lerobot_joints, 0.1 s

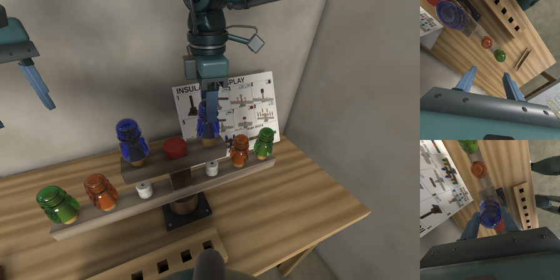R joints 133 4 -122 77 -42 79 132, 466 3 325, 1 -1 -100, -97 -23 -1, 45. L joints 127 63 -93 108 116 -113 -78, 368 300 382, 0 0 -100, -80 60 0, 59. Torso joints 357. Base. Head 0 40. Camera 114 0 534, 77 0 -64, 0 -100 0
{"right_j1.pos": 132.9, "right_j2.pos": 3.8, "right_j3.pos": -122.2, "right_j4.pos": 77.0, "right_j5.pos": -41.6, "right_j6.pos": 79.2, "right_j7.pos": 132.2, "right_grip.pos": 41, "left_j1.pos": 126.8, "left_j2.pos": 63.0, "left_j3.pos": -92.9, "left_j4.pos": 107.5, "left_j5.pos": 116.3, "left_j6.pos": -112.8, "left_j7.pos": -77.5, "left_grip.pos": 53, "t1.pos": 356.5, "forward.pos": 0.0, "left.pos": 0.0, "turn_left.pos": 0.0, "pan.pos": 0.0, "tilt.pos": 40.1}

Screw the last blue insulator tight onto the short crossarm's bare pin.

{"right_j1.pos": 135.0, "right_j2.pos": 2.1, "right_j3.pos": -125.8, "right_j4.pos": 76.6, "right_j5.pos": -37.7, "right_j6.pos": 77.8, "right_j7.pos": 150.8, "right_grip.pos": 33, "left_j1.pos": 126.8, "left_j2.pos": 63.0, "left_j3.pos": -92.9, "left_j4.pos": 107.5, "left_j5.pos": 116.3, "left_j6.pos": -112.8, "left_j7.pos": -77.5, "left_grip.pos": 53, "t1.pos": 356.4, "forward.pos": 0.0, "left.pos": 0.0, "turn_left.pos": 0.0, "pan.pos": 0.2, "tilt.pos": 40.2}
